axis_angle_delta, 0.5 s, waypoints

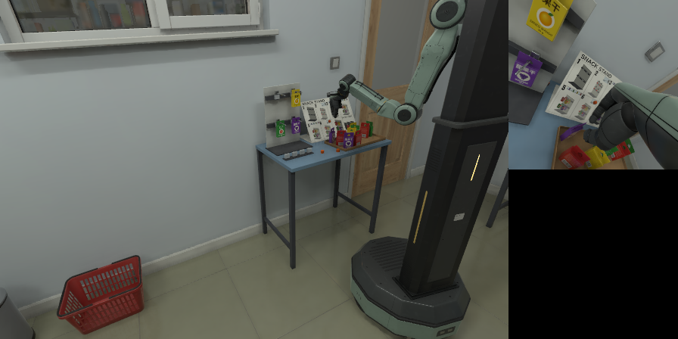R 578 191 223, 16 -9 -98, 97 -16 17, 6, tips 20 38 149, 21 74 150, 8 52 89, -13 48 80. Base. Camera -875 985 622, 89 -16 -43, -21 -98 -8

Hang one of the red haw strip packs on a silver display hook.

position: -0.5 -5.8 -4.8; rotation: 0.25 0.16 -0.96 21.5; gripper: 0.6; thumb: 0.0 -0.1 0.0; index: 0.0 0.0 0.0; middle: 0.0 0.0 0.0; ring: 0.0 -0.1 0.0
